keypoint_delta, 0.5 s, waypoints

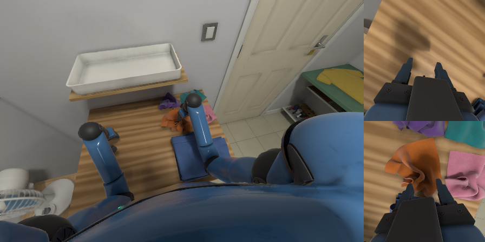R 11 629 448, -19 94 28, 81 -2 59, 59. L -398 628 289, -20 94 28, 82 0 57, 59. Base. Camera 1497, 0 84 55, 100 0 0

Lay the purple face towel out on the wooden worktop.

R491506501519505511496486522 L520500512505501494509503505 B500500500
